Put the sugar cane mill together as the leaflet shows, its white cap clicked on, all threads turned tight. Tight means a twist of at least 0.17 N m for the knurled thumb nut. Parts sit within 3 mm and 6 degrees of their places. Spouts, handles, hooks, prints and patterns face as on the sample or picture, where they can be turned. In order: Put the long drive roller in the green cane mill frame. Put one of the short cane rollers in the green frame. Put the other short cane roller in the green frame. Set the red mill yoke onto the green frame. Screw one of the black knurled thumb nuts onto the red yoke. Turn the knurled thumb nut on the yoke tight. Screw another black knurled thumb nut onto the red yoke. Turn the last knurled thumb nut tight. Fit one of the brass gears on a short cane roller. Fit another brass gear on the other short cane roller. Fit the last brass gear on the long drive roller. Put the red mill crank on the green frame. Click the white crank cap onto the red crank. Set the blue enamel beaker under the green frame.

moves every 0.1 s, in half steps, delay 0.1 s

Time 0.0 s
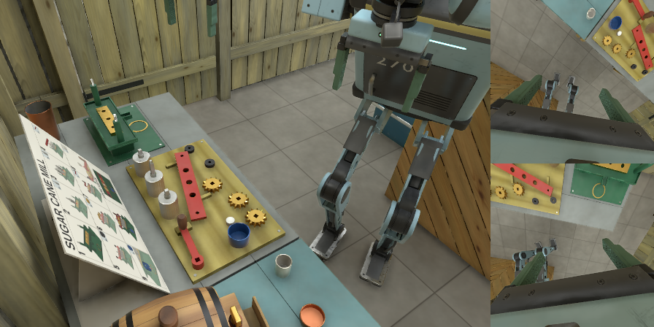C543 R470593468501600500417500555110e495549540 L554586383500600500416500555110e627545361

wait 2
R497500497498500501500
R493502494497498503500
R488504492494498505500
R484506489492498506500e501504504
R480508484490496507500e501504504
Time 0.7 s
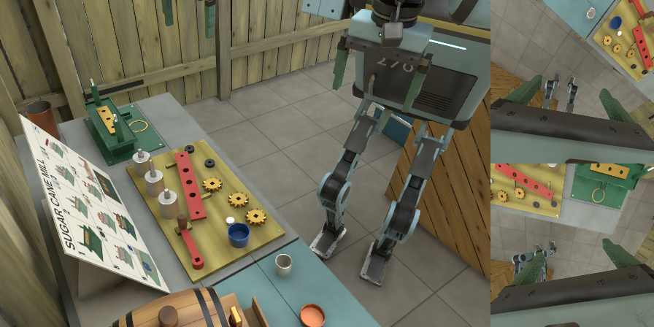C543 R468594466498600497416500554110e494550540 L554586383500600500416500555110e627545361

R474508480487494511500e501506504
R471508477484494512500e500510506
R467508476483494516500e500512508
R462506472480492517500e498514506
R459504468480488519500e498516508
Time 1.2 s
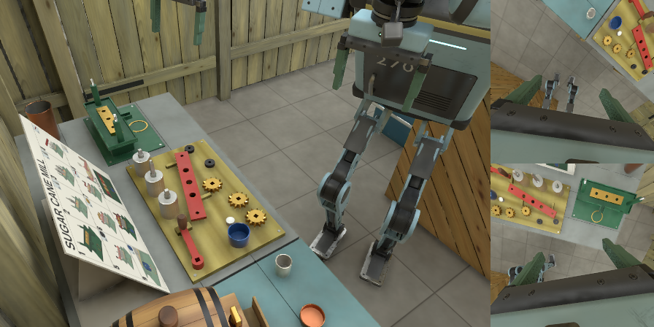C543 R460596460487598483413497550110e495552541 L554586383500600500416500555110e627545361

R456502465479488523500e498518508
R455500462476486524500e500516508
R453496460476484526500
R451490459477484531500
R454486456476482535500
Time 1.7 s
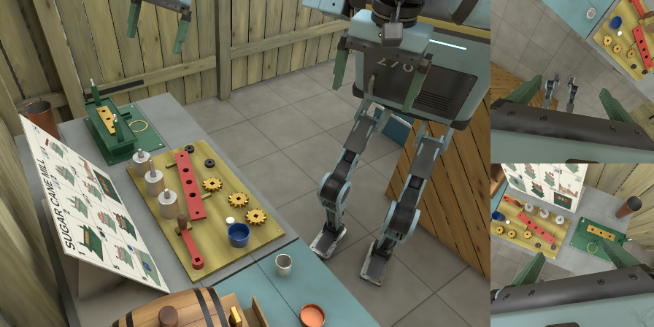C543 R448596450470587460409487539110e494557543 L554586383500600500416500555110e627545361

R457482452475478537500
R462476452474476538500
R466472451476476541500
R475466449475474545500e496524501
R484462448476472547500e494528500
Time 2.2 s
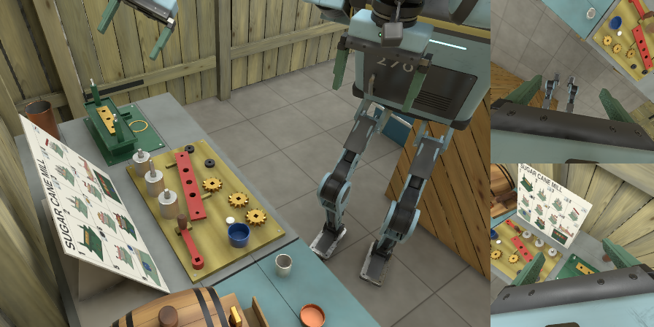C543 R437590437455561435411461526110e493563544 L554586383500600500416500555110e627545361

R493458446475470549500e492528498
R505454447475470549500e493524496
R517454449477468552500e493526496
R526452451477468558500e490528491
R526448453475470564500e487528486
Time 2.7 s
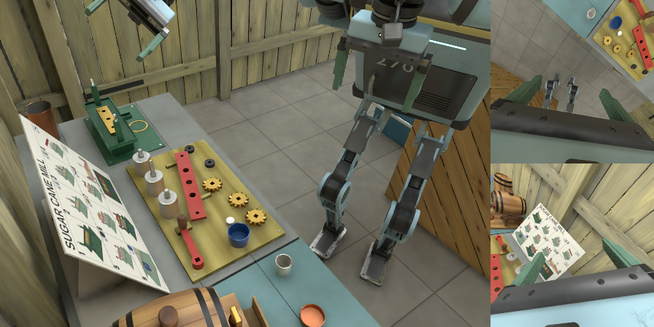C543 R438578422458521412433427514110e490571543 L554586383500600500416500555110e627545361

R523456455479472565500e480534476
R525464455484474564500
R537470452486472565500
R552478450489472568500e478526460 Le500502500
R564488450491470568500e477518456
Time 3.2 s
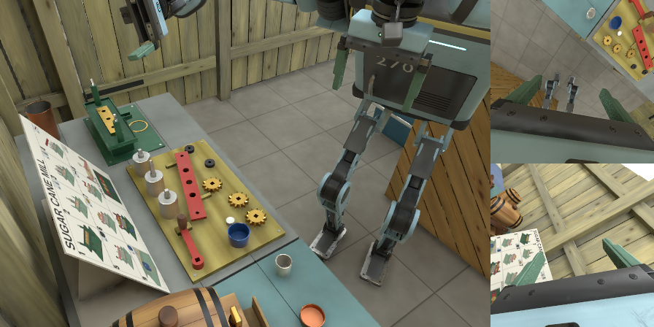C543 R447569409482487403482403517110e486580536 L554586383500600500416500555110e627545361

R582494447493464575500e477514450
R588514448499464570500e479508450
R587526456501464569500e482502453
R588536463503460570500e483494451
R584550470508460567500e485486452
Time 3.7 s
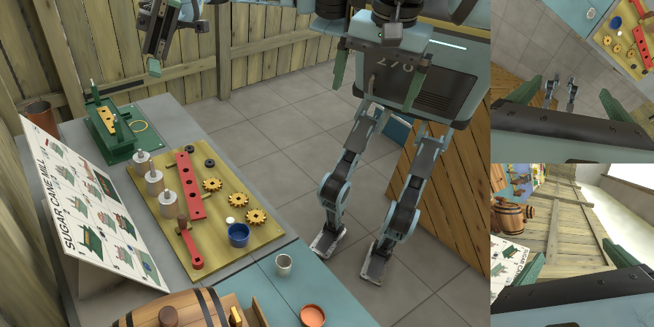C543 R469571396526486405539411524110e480583524 L554586383500600500416500555110e626545361

R578558476510460567500e488482455
R567566486512460566500e489478453
R552572494515462565500e490476454
R537574502517462563500e493472459
R520572510522464562500e495468459
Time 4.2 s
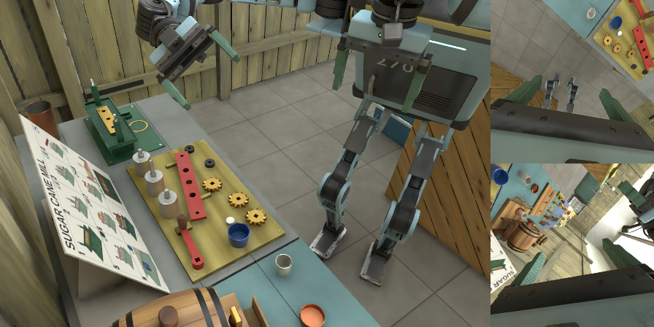C543 R487588392558523422574445539110e477578511 L554586383500600500416500555110e626545361

R503570518524466561500e498466462 Le500500500
R489564524525468557500e501462467
R475556530526472553500e502466471
R463546533527476551500e503464474
R454538537528478548500e505462474
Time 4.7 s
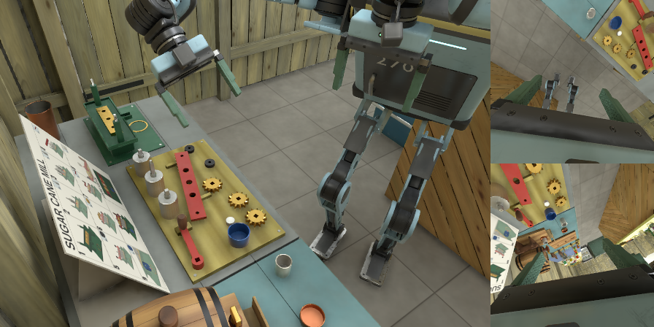C543 R485605399553569451581477554110e477569501 L554586383500600500416500555110e626545361

R450524538529480546500e507462477
R447516539528484541500e507464481
R445506538524488538500e507466483
R446500536524490534500e508468486
R448494535523492529500
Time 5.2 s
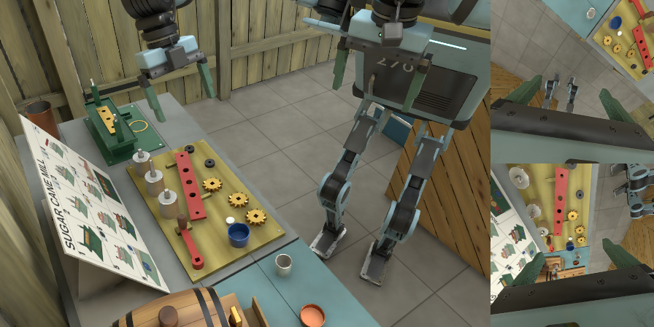C543 R471610409526594478577494564110e479559496 L554586383500600500416500555110e626545361

R455490533521494527500
R461490528518496524500
R466488524515496519500
R471488521513498514500e506482493
R479490515509498511500e506482493
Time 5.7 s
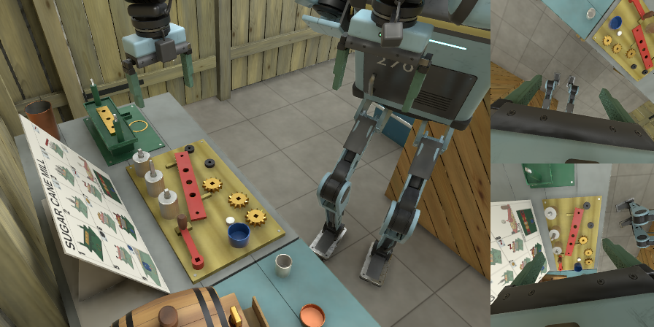C543 R460607417505600496574499567110e480554494 L554586383500600500416500555110e626545361

R487492511506500508500
R494496507503500505500
hold
hold
hold
B506498495
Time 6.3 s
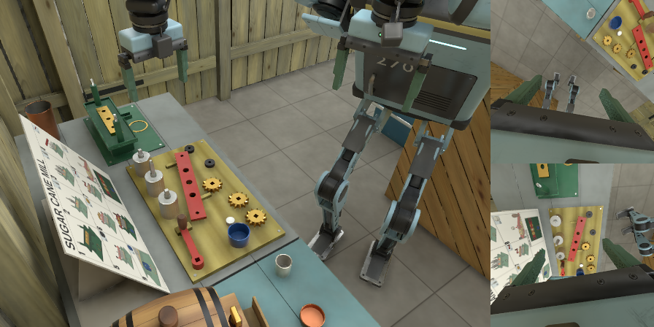C543 R457606419500600500574500567110e481551493 L554586383500600500416500555110e626545361

B519493485
B534487474
B545483465
B550481461
B550481461
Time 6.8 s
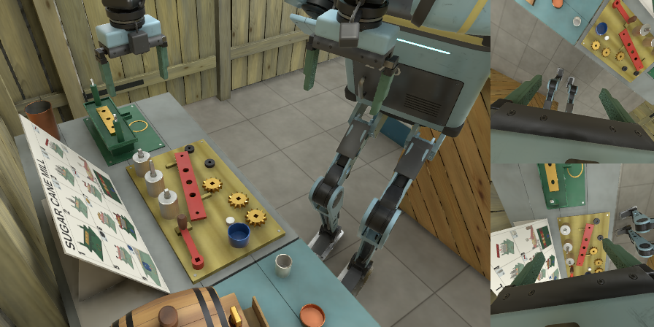C543 R442606423500600500578501562110e471551496 L537586381500600500420500561110e607545353

B543483466
B532488474
B517494486
hold
hold
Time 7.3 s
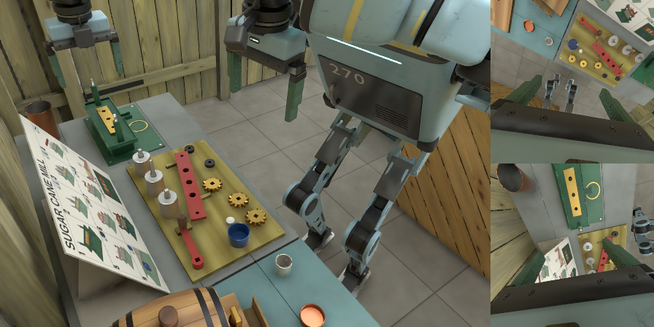C543 R418607431500600500585500553110e456551500 L507586378501600500428501569110e575545344

hold
hold
hold
hold
hold
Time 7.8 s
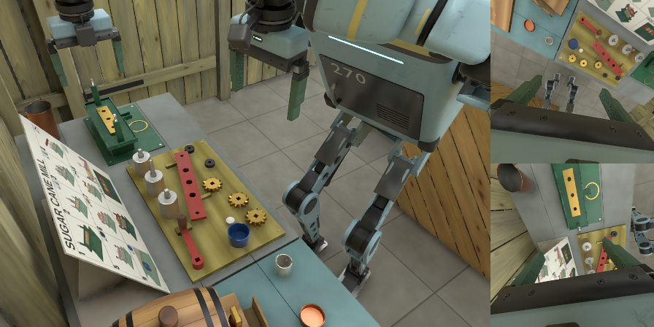C543 R419606431500600500585500553110e456551500 L509586379500600500428500569110e576545344

R500500500
hold
hold
R502492498500500500460
R509490493500500500460e498504498
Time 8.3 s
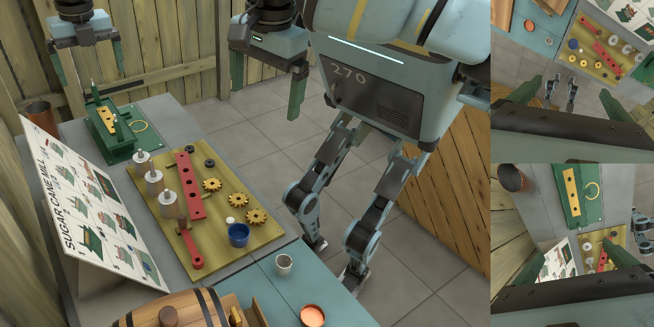C543 R419606431500600500585500553110e456551500 L509586379500600500428500569110e576545344

R520504478500500500460e493520493
R534528465500500500460e487530485
R547544452500500500460e486534477
R556550443e489526469
R560554440
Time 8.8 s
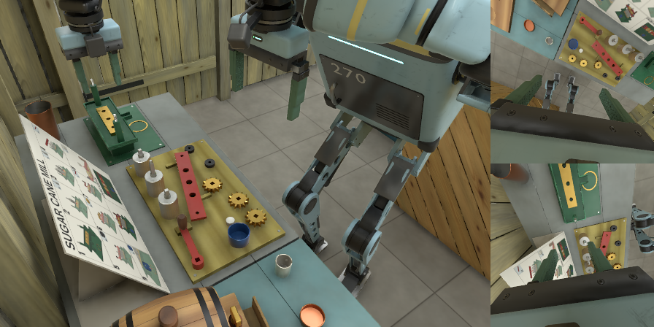C543 R426610424500600500585500553050e454556497 L509586379500600500428500569110e576545344

R560554438
R562554438
R560554440500498500500
R556554443
R549550451e503510450
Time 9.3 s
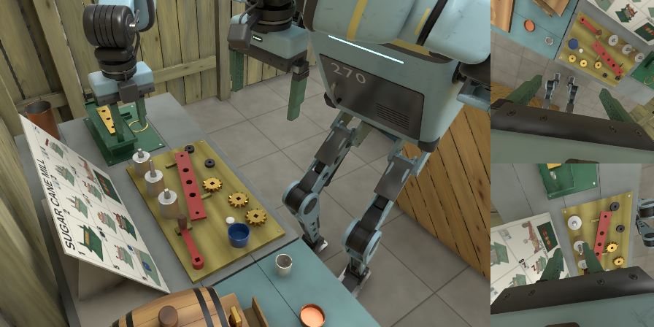C543 R443625408500600500585500553038e453561484 L509586379500600500428500569110e576545344

R531542469500500498500e503506466
R513532487e500512480
R504518496
hold
R500500500
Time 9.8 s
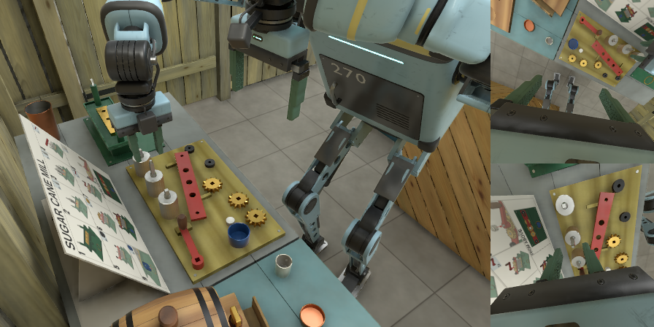C543 R451635400500600500584500554038e453563476 L509586379500600500428500569110e576545344

hold
R498502500500500500486
R500514500500502500500
R502526500
R502542500
R500550500
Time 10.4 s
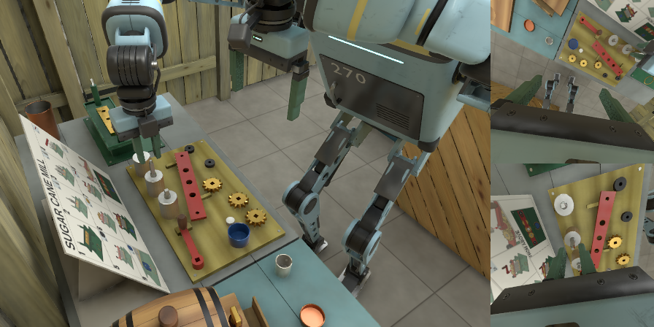C543 R451638400500600500585500553024e453565476 L509586379500600500428500569110e576545344

R500542500
R500526500
R500512500
hold
hold
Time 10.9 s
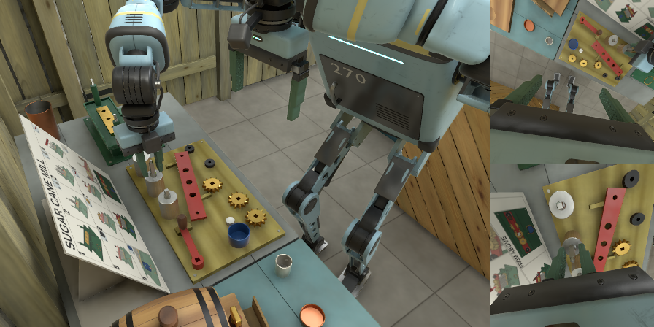C543 R451647400500600500585500553024e453569474 L509586379500600500428500569110e576545344

R500498500500502502475
hold
R500500500500500500500
hold
hold
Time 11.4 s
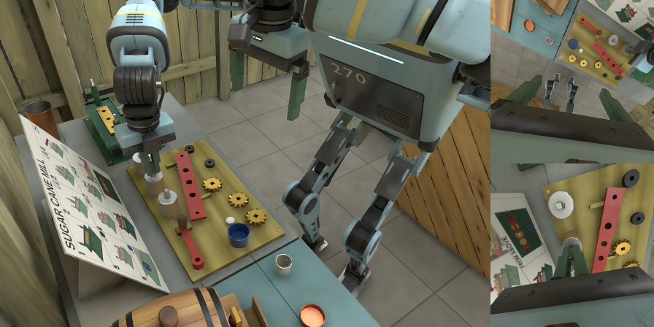C543 R451647400500600500585500552008e453569474 L509586379500600500428500569110e576545344

hold
R500484500 L506500497
R500464500 L513500493
R500430500e505462511 L525500490
R497406506 L538500486
R486406523 L548498481
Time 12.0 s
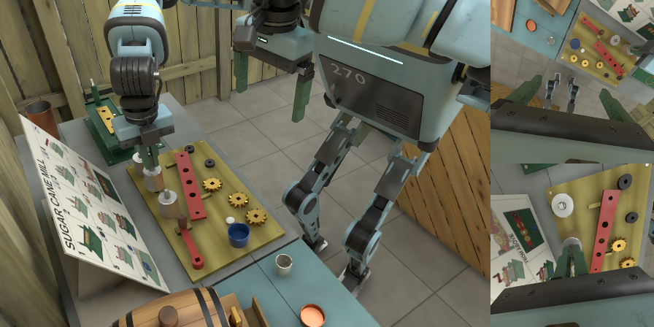C543 R451640400500600500585500552008e453565476 L511586377500600500428500569110e578546342

R470420543 L553496477e549492469
R453442564 L559500474
R446454575 L565500470
R444460581 L571502469
R444456579 L576498467
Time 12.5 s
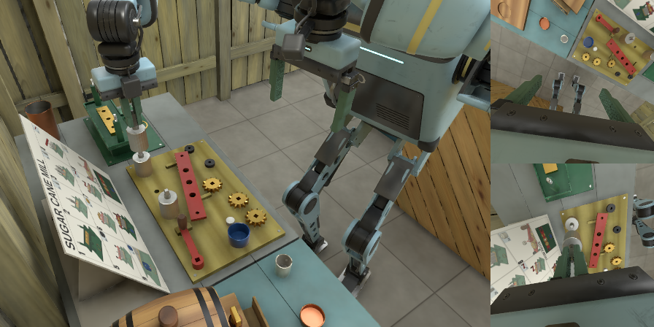C543 R441621413500600500585500552008e453559490 L527586371500600500428500569110e592546333

R444456579 L576500467
R444460581 L574500467e575506477
R440474582e509504553 L571500469
R440492582e509512551 L569498471
R444520579e507522547 L563498472
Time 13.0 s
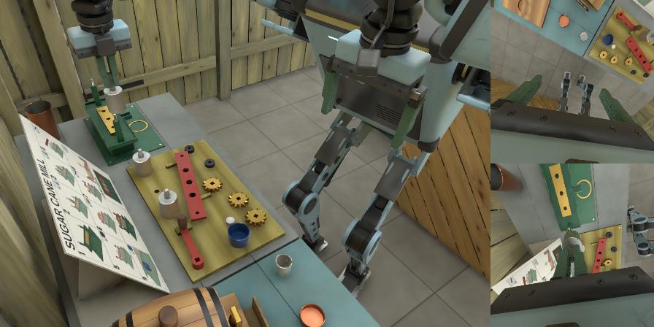C543 R426611436500600500585500552008e455560507 L547586362500600500428500569110e612548325

R449546571e508526543 L557500473
R454562562 L548500479
R463566553 L540500482
R477554532 L529500487
R491538511 L519500492
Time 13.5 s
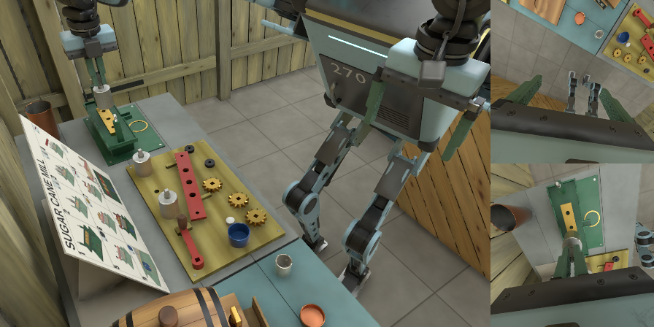C543 R412624454500600500585500552008e457568518 L561586356500600500428500569110e628552323

R498516502
R500502500 L502500498
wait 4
R502496500
hold
L502500500
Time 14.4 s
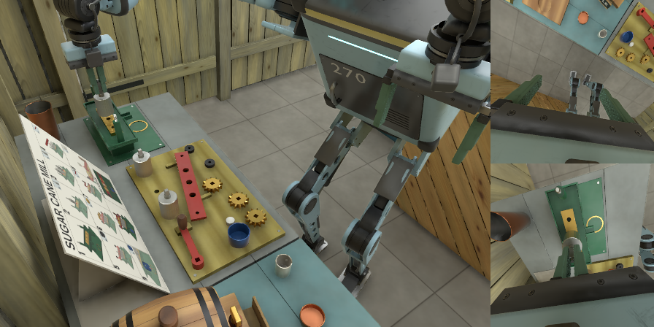C543 R411630456500600500585500552008e457569518 L564586354500600500428500569110e630553323

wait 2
R502504500500498500500
R502512500
R502514500
R500510500
R500510500
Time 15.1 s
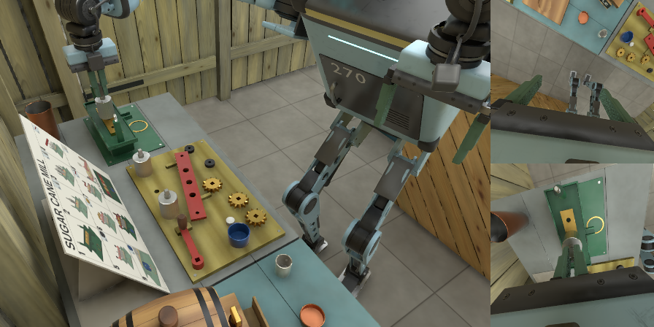C543 R411632456500600500585500553008e456570518 L564586355500600500428500569110e630553323

R500512500
R500508500
hold
R500498500500500500500
hold
R500500500500500500514
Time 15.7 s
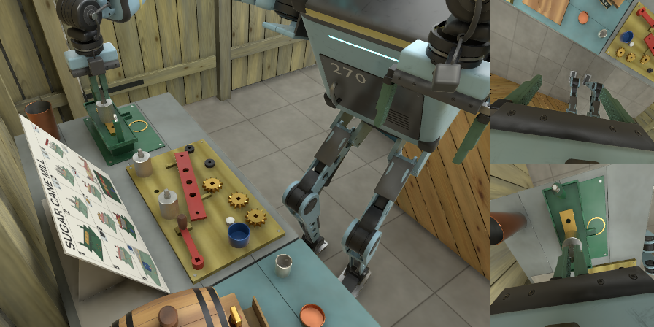C543 R411635456500600501585500553008e456571518 L564586355500600500428500569110e630553323

hold
hold
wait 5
R500502500
hold
hold
